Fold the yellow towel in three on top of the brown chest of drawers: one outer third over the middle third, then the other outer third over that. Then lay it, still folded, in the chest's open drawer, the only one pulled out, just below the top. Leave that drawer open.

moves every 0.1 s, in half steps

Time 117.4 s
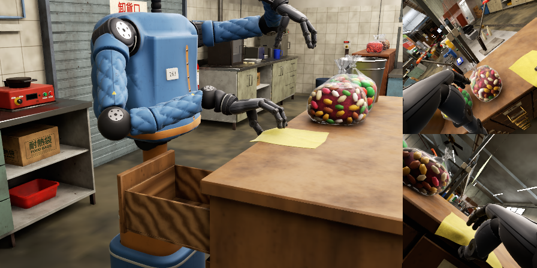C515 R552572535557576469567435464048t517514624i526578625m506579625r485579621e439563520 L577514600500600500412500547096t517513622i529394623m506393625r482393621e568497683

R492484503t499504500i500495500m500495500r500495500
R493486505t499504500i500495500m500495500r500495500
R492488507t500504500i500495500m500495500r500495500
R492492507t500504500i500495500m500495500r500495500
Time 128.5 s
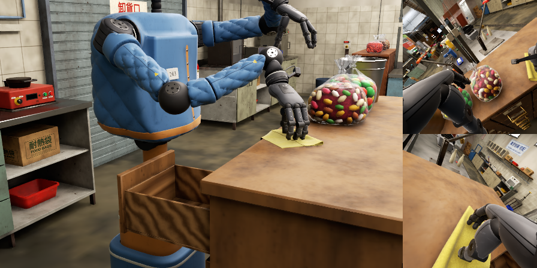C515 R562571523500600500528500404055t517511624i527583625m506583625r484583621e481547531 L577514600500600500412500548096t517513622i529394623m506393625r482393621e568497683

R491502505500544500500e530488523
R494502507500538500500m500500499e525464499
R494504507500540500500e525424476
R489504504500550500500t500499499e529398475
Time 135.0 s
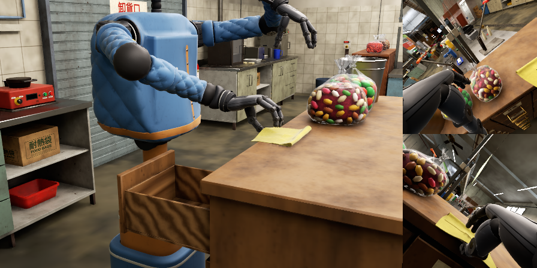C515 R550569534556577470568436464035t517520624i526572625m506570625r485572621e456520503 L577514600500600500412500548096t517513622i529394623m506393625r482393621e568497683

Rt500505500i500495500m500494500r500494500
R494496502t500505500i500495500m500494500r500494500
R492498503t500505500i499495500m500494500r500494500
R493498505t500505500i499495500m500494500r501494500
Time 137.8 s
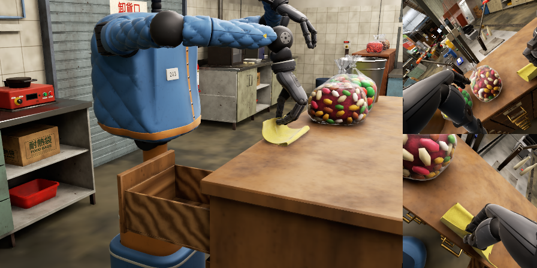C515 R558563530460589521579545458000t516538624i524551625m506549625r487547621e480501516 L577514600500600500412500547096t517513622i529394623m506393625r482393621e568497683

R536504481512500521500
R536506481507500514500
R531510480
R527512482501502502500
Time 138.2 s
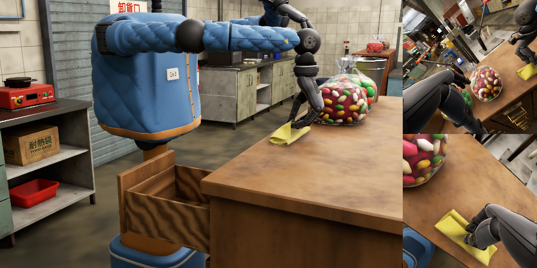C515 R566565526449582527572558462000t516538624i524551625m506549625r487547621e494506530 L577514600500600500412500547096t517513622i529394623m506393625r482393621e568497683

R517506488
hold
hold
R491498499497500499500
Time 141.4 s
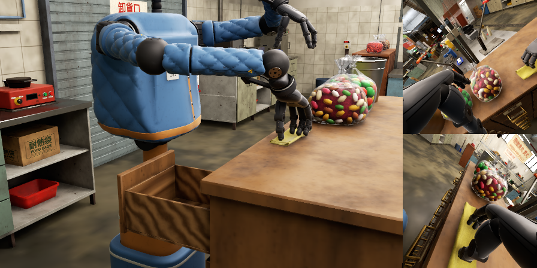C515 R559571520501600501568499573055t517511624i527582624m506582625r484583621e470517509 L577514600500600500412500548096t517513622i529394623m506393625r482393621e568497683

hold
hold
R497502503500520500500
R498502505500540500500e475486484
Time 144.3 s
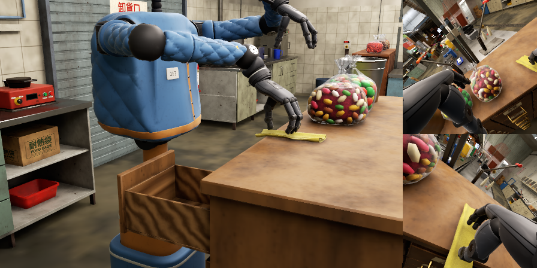C515 R555567528503600498580496440054t517511623i527582624m506582624r484583621e464508506 L577514600500600500412500548096t517513622i529394623m506393625r482393621e568497683

R453474522484474478500
R449492525481478471500
R453514523478490463500
R464530519477498460500e470550494
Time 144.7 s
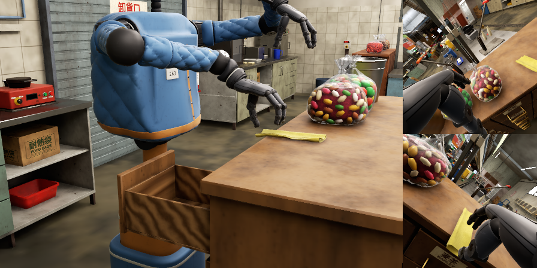C515 R546566532526595485584470455055t517511624i527582624m506582624r484583621e452512501 L577514600500600500412500547096t517513622i529394623m506393625r482393621e568497683

R476536515476500458500e483556500
R491538510479500459500e494560507
R506540500481500464500
R520530491487500475500
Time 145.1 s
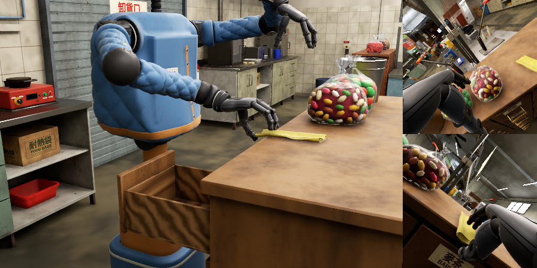C515 R544572533550582473572443461055t517511624i527582624m506582624r484583621e450525502 L577514600500600500412500548096t517513622i529394623m506393625r482393621e568497683

R531512485493498488500
R527496486
R515486495
R504484499
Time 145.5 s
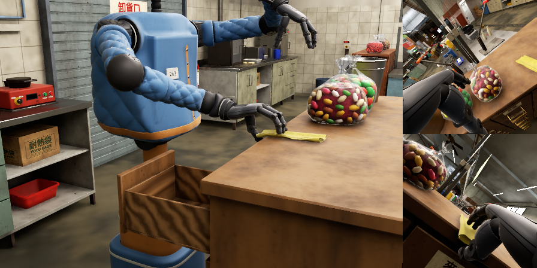C515 R550574530557576470567435464055t517511624i527582624m506582624r484583621e452526503 L577514600500600500412500548096t517513622i529394623m506393625r482393621e568497683

hold
hold
hold
R494492502t500503500i500496500m500497500r500497500
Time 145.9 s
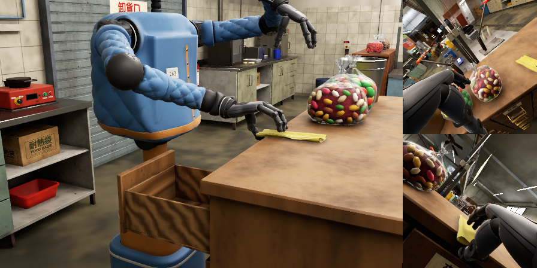C515 R550573530557576470567435464054t517511624i527582624m506582624r484583621e451526503 L577514600500600500412500547096t517513622i529394623m506393625r482393621e568497683

R491484503t500505500i500495500m500495500r500495500
R491480503t500505500i500495500m500495500
R492482503t500504500i500495500m500495500r500495500
R496486501t500504500i500496500m500495500r500495500
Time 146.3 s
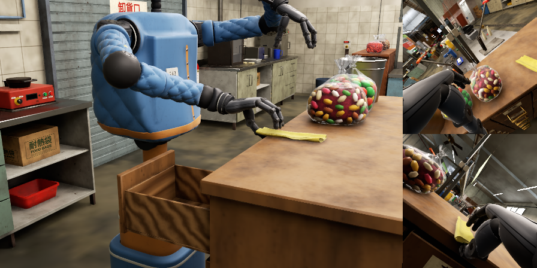C515 R549570530557576470567436464043t517517624i526576624m506576624r485577621e450525502 L577514600500600500412500547096t517513622i529394623m506393625r482393621e568497683

R497490503t500504500i500496500m500495500r500495500e506490500
R497492503t500504500i500496500m500495500r500495500
Rt500504500i500496500m500495500r500495500
R497496503t500504500i500496500m500495500r500495500
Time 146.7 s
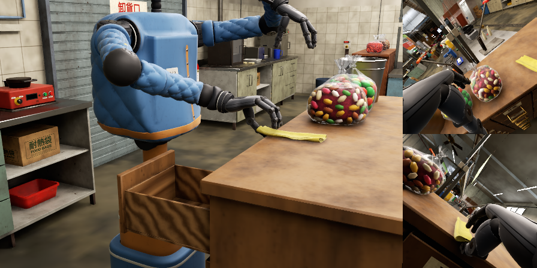C515 R549569530557576470567435464034t517521624i526572624m506570624r485571621e450523502 L577514600500600500412500547096t517513622i529394623m506393625r482393621e568497683

R497496503t500504500i500496500m500495500r500495500
R497496503t500504500i500496500m500495500r500495500
R497496503t500504500i500496500m500495500r500495500
R495498504t500505500i500496500m500495500r500495500
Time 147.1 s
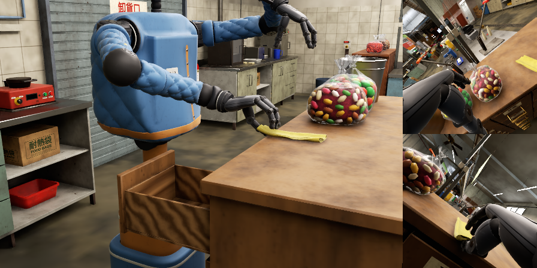C515 R548569531557576470567435464022t517526624i525566624m506563625r486564621e450523502 L577514600500600500412500548096t517513622i529394623m506393625r482393621e568497683

R493500505t500505500i500496500m500495500r500495500
R492500503t500505500i500496500m500495500r500494500
R493500505t500505500i500496500m500495500r500494500
Rt500505500i500496500m500495500r501494500
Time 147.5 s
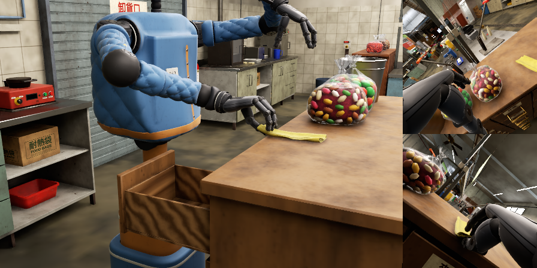C515 R547570531557576470567435464011t517532624i525561624m506557625r487557621e450524502 L577514600500600500412500548096t517513622i529394623m506393625r482393621e568497683

R495500504t500505500i500496500m500495500r501494500
Rt500505500i500496500m500495500r501494500
R499494503t500505500i500496500m500495500r501494500
R504476501501500504500t500505500i500495500m500495500r500495499
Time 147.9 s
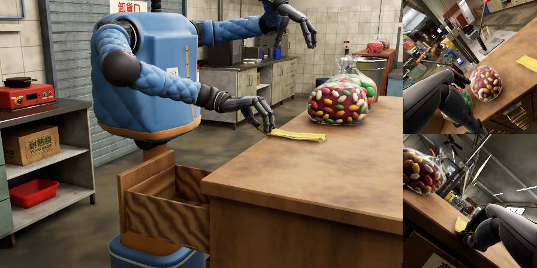C515 R547569531557577470568436464000t517537624i524556625m506551625r487550621e449524502 L577514600500600500412500548096t517513622i529394623m506393625r482393621e568497683

R509454497505500507500t500505500i500495500m500495500
R514434493506500511500t500507499i500495500
R519424489507502512500t500507499i499494499e509444495
R523420487507500512500t500504499i499494499
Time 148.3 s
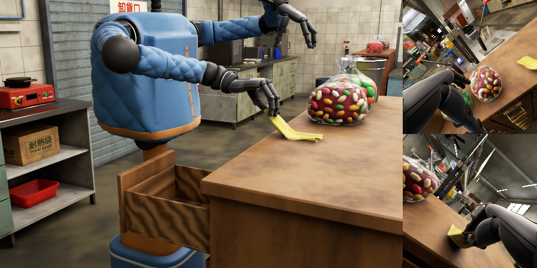C515 R551555529550582473572443461000t517537625i524553625m506550627r487548621e450515501 L577514600500600500412500547096t517513622i529394623m506393625r482393621e568497683

R523422487507500512500t500509498i500496499m500496498
R520436491506500511500t501514496i500494498m500495497
R515452495503500508500t501518495i499492497m500494497
R508474497t501518494
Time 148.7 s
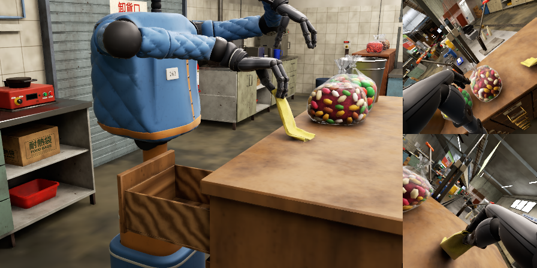C515 R555544527544586476576450459000t517537625i524552625m506550626r487548621e452507501 L577514600500600500412500548096t517513622i529394623m506393625r482393621e568497683

hold
hold
hold
R488482485503500501500
R480464469503500503500e465478491
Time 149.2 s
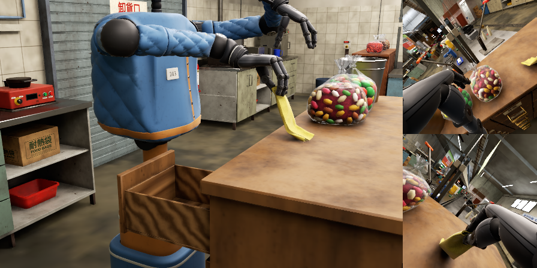C515 R554541524544587477577451459000t517537625i524551625m506550626r487548621e450506500 L577514600500600500412500548096t517513622i529394623m506393625r482393621e568497683

R473450455501500504500e454470491
R467446446502500506500e448474491
R461448440504500505500e438482495
R454460438e435490496
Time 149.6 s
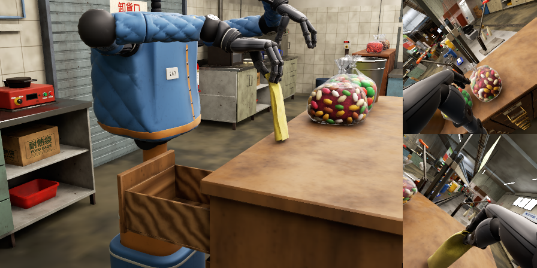C515 R546531512540589479578454458000t517537625i524551625m506550626r487548621e438500498 L577514600500600500412500548096t517513622i529394623m506393625r482393621e568497683

R447474436501500502500
R443488436501500504500
R443492436
R443492438501500502500
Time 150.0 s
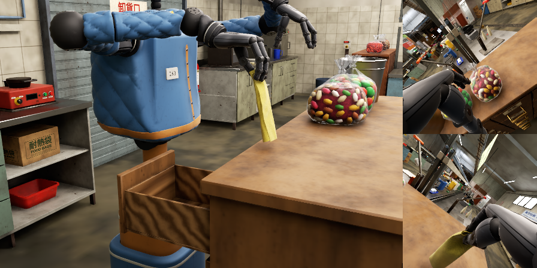C515 R534529497539590480579456458000t517537625i524551625m506550626r487548621e422501498 L577514600500600500412500548096t517513622i529394623m506393625r482393621e568497683

R441492438
R438494440501500502500
R431500451501500504500
R425508464
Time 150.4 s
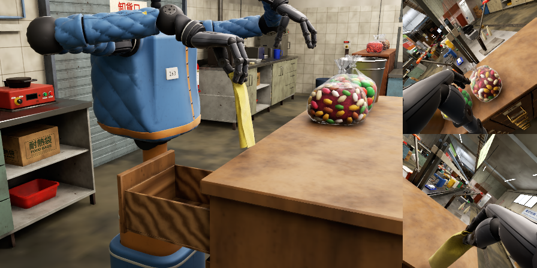C515 R520529485537591480580458457000t517537625i524551625m506550626r487548621e407504501 L577514600500600500412500548096t517513622i529394623m506393625r482393621e568497683

R421516476501502502500
R423526481
R450546486499500498500
R479568490496500495500
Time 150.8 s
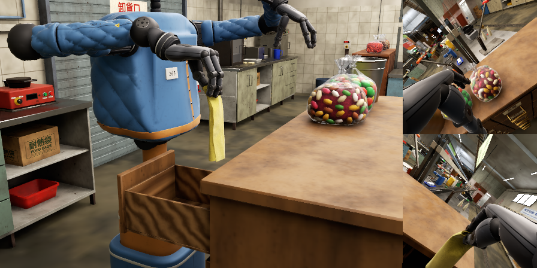C515 R507537480538590480579457457000t517537625i524551625m506550626r487548621e392508506 L577514600500600500412500548096t517513622i529394623m506393625r482393621e568497683

R500582494495500493500e497512503
R508584497495500493500e508512497
R510584498495500493500
R508582499497500492500
